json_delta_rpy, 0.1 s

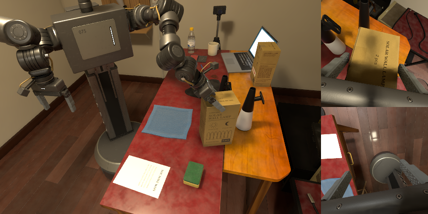R 454 -270 301, 0 0 -100, -64 -77 0, 110. L 707 319 241, 27 58 -77, 91 -43 0, 110. Camera 1187 -168 757, -70 32 -63, 47 88 -8

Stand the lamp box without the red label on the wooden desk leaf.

{"left": {"position": {"x": 2.6, "y": 4.9, "z": -6.1}}}
